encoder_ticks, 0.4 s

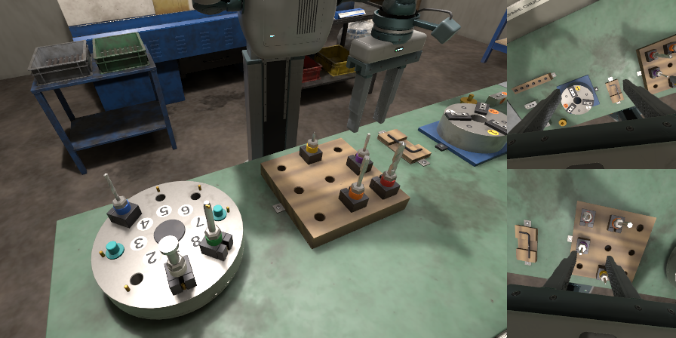R joints 121 7 -119 92 -58 68 55, 583 28 150, 0 -1 -100, 27 -96 1, 60. L joints 126 43 -110 81 114 -100 35, 638 349 315, 0 0 -100, 0 -100 0, 128. Torso joints 691. Camera 1037 -289 481, -73 12 -67, 19 98 -3
3426,2127,693,3099,1390,2818,2678,60,3483,2540,800,2964,3347,909,2445,128,691

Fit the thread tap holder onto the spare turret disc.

3350,2071,630,3117,1322,2704,2768,60,3483,2539,800,2964,3347,908,2446,128,690
